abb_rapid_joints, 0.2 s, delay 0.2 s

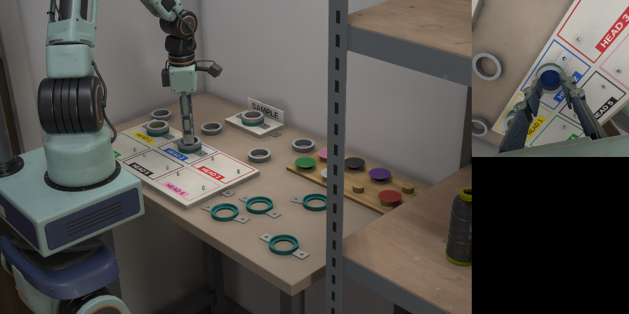R joints -51 32 -30 118 26 36 42, 414 188 62, 1 0 -100, -61 -79 0, 36. Torso joints 398. Base. Camera -537 -1224 876, 54 70 -47, 77 -63 -5
MoveAbsJ [-51.0,31.8,-29.6,117.6,25.6,36.4,42.1], vmax, fine, tool0;
g_MoveTo 36.1;
Set_torso [398.3];
Set_base [0.0,0.0,0.0];

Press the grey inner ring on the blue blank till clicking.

MoveAbsJ [-49.6,33.9,-28.1,117.3,27.0,34.7,41.0], vmax, fine, tool0;
